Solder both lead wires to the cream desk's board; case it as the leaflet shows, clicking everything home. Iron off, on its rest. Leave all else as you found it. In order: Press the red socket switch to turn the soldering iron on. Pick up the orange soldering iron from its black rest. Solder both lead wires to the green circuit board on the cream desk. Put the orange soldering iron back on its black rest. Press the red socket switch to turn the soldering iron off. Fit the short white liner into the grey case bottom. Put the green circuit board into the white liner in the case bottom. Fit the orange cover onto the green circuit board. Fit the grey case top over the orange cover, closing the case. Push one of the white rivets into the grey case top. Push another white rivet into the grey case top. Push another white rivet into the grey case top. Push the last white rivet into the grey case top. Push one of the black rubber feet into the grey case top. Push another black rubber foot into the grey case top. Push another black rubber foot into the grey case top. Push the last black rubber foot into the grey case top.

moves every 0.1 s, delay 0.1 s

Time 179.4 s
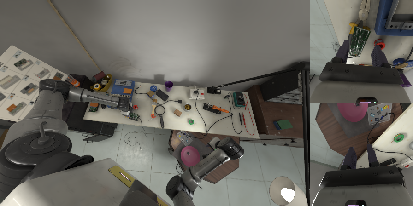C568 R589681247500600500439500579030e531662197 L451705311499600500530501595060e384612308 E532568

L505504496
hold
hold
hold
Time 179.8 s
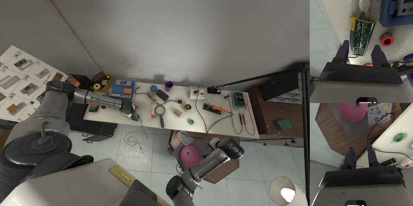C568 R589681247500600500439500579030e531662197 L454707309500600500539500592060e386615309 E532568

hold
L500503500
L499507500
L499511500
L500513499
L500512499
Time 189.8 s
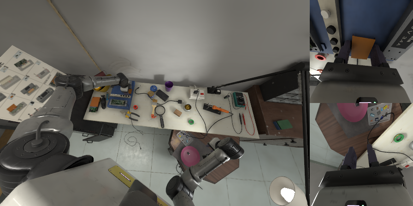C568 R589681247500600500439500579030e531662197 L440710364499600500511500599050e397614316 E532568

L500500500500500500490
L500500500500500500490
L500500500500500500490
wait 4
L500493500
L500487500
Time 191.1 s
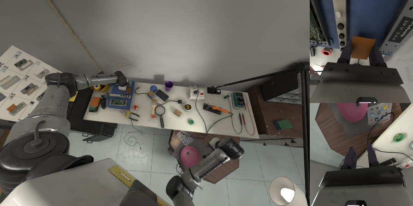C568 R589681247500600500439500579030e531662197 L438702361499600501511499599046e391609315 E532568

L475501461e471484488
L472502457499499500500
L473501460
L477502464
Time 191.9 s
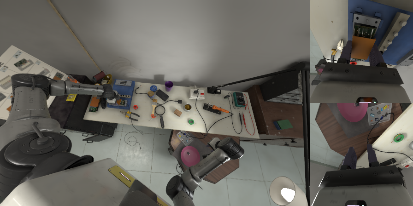C568 R589681247500600500439500579030e531662198 L421703334499600500510500599046e372598306 E532568

L500500500
hold
hold
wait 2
L500504502
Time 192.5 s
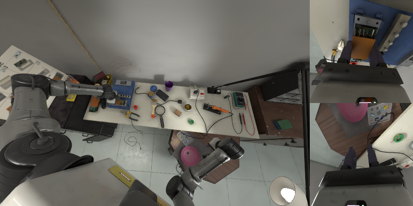C568 R589681247500600500439500579030e531662197 L421703334499600500510500599046e372598306 E532568

L501507503
L501508502500499500500
L501508500
hold
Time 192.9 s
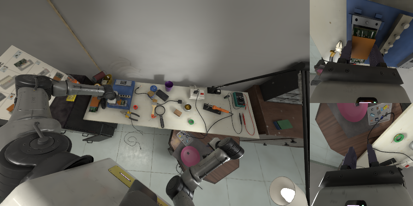C568 R589681247500600500439500579030e531662197 L421706335499600500509500600046e373600306 E532568

L500502500
hold
hold
L500501500
L500501500500500500510
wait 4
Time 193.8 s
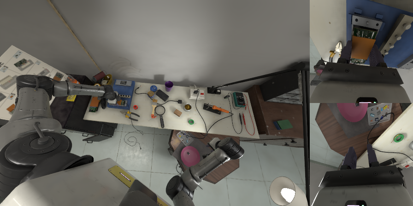C568 R589681247500600500439500579030e531662197 L421706335499600500509500600047e374600306 E532568

hold
L500498500
L500494500
L500490502
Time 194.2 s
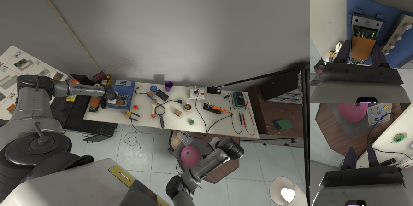C568 R589681247500600500439500579030e531662197 L421706335499600500509500600056e374600306 E532568

L501488508
L502489515
L504494525
L506499534500501500512
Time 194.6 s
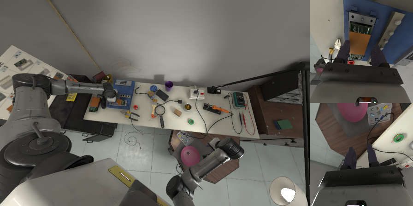C568 R589681247500600500439500579030e531662197 L421702338499600500509500600056e373598306 E532568

L507501538
L506501540
L506501540
L506501540
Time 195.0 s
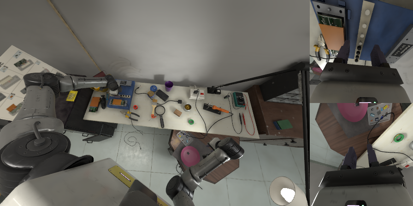C568 R589681247500600500439500579030e531662197 L424702354499600499510501599056e380603311 E532568

L506501540e527510514
L506502540500501500500
L506501539
L505501535
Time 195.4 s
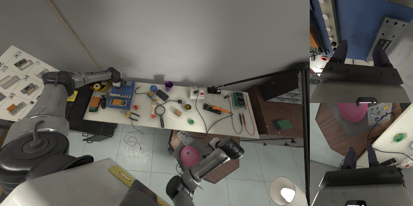C568 R589681247500600500439500579030e531662197 L426702372500600499511501599068e392608316 E532568

L503501525
L502501515
L501501507
hold
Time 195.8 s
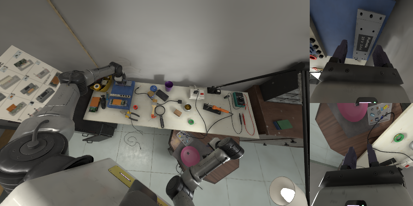C568 R589681247500600500439500579030e531662197 L428703383500600499511501599068e403612320 E532568

hold
hold
hold
L500504501
L500507502501500500500
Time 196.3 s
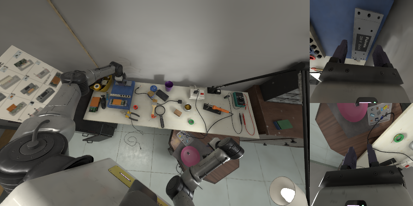C568 R589681247500600500439500579030e531662197 L428703384500600499511501599068e404612320 E532568

L501511501
L500514500
L500513500
L500509500
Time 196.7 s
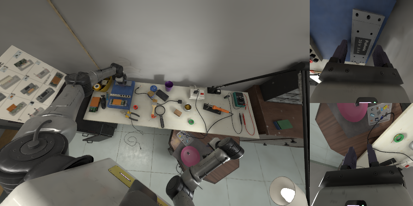C568 R589681247500600500439500579030e531662197 L428707384500600500511500599068e408615320 E532568

L500504501
hold
hold
L500500500500500500460
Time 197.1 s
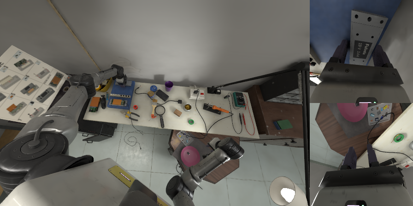C568 R589681247500600500439500579030e531662197 L428710384500600500511500599068e411617320 E532568

L499500500500500500460
L500500500500500500460
L500500500500500500460
L500500500500500500460
L500500500500500500490
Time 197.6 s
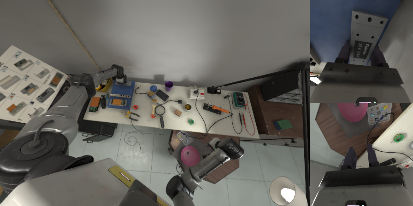C568 R589681247500600500439500579030e531662197 L428710384500600500511500599053e411617320 E532568

L500500500500500500490
L500500500500500500490
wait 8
L500494500
L500487500
L499480498
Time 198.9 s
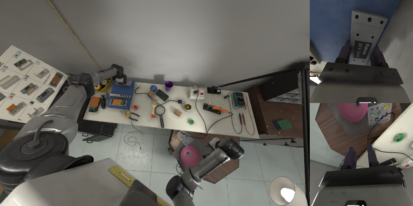C568 R589681247500600500439500579030e531662197 L428708384499600500511500599052e409617320 E532568

L499478492
L497486480498500500500
L495495467e468485492
L494500456497500500500e466484489
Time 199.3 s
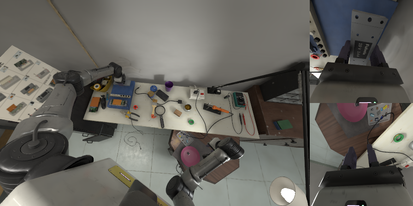C568 R589681247500600500439500579030e531662197 L428701378499600499511501599052e399610319 E532568

L493500450497499500500
L493501448497499500500
L493502448497500500500
L494502452497500500500
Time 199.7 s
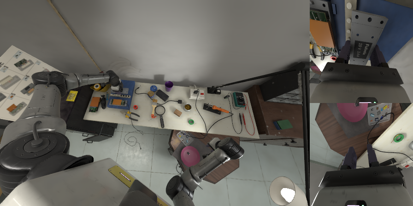C568 R589681247500600500439500579030e531662197 L425701357499600496510504599052e384604313 E532568

L494501458497500500500
L496500470
L498500482
L499500491
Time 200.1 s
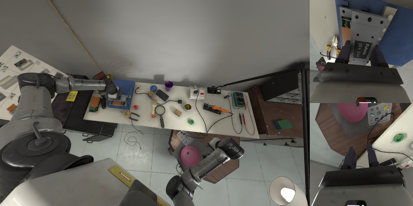C568 R589681247500600500439500579030e531662197 L423701341499600493510507599052e376600308 E532568

hold
hold
hold
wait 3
L500501497
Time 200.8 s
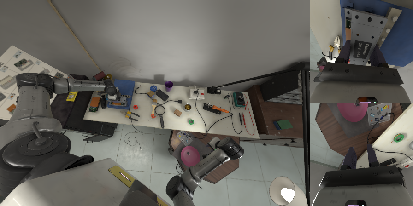C568 R589681247500600500439500579030e531662197 L422702340499600493510507599052e375599308 E532568

L501502494499500500500
L501503490
L502503489499500500500
L501504493
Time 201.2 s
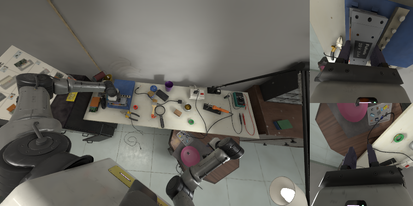C568 R589681247500600500439500579030e531662197 L423702336499600492510508599052e375600307 E532568

L500505497
L500503498
L500501497
L500501498502500500500
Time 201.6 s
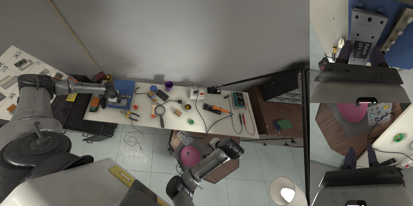C568 R589681247500600500439500579030e531662197 L423704335499600492510509599052e375600307 E532568

L500501499505500500500
L500501499506500499500
L499502500505500499500
L499501500503500500500
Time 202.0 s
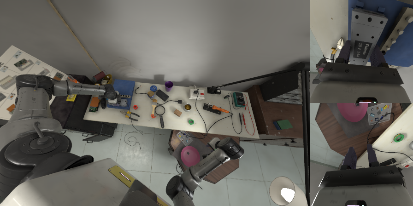C568 R589681247500600500439500579030e531662197 L423705334500600498510502599052e374600306 E532568

L501501501
L501504501
L500506501
L500507500
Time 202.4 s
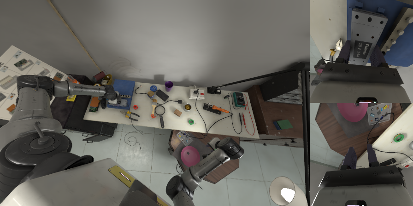C568 R589681247500600500439500579030e531662197 L423706335500600500510500599052e374601306 E532568

L500507500
hold
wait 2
L500504500
L500501500500500500510
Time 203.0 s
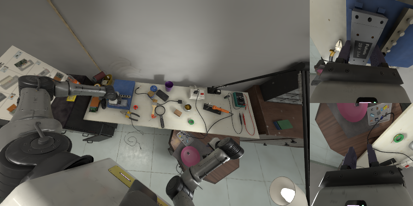C568 R589681247500600500439500579030e531662197 L423707335500600500510500599052e374601306 E532568

hold
hold
hold
hold
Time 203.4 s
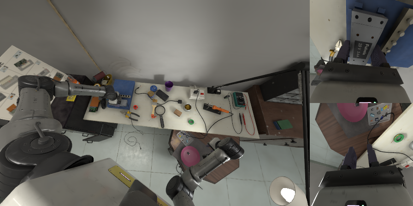C568 R589681247500600500439500579030e531662197 L423707335500600500510500599062e374601306 E532568

hold
L500498500
L500494500
L499489501
L493487507
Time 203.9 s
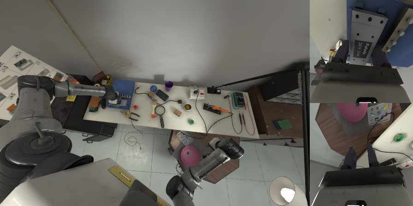C568 R589681247500600500439500579030e531662197 L423706335500600500510500599062e374601306 E532568

L486489514500500500460
L477494521500500500460
L471498526500500500460
L470499528
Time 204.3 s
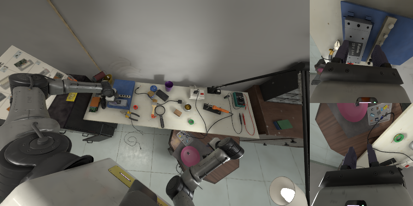C568 R589681247500600500439500579030e531662197 L417701340500600500510500599062e371597306 E532568

L472499527500500500463
L479500520
L487500512e502498503
L494500506
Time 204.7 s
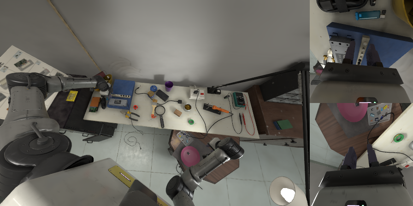C568 R589681247500600500439500579030e531662197 L405701351500600500510500599028e371596306 E532568

L498500503500500500500
hold
hold
hold
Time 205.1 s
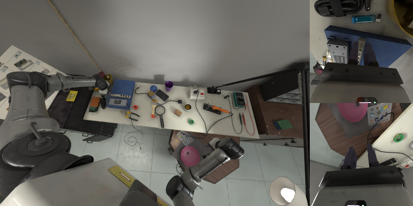C568 R589681247500600500439500579030e531662197 L404701353500600500510500599018e372596306 E532568

L501504500
L501508501
L501510501
L501508501
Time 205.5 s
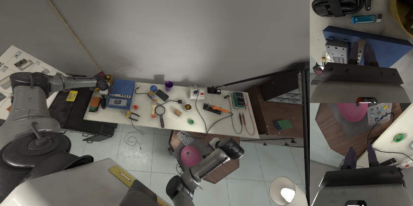C568 R589681247500600500439500579030e531662197 L404703353500600500510500599018e373597307 E532568

L500505500
hold
L500500500
L500500500501500500482
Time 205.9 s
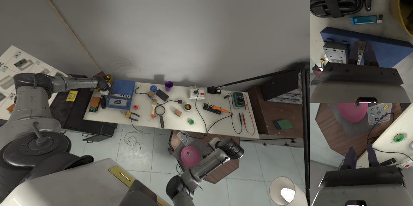C568 R589681247500600500439500579030e531662197 L404705353500600500510500599018e374599307 E532568

hold
L500500500
hold
hold
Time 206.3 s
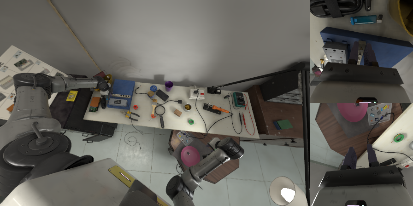C568 R589681247500600500439500579030e531662197 L404705353500600500510500599013e374598307 E532568

hold
hold
hold
L500493500
L500486500
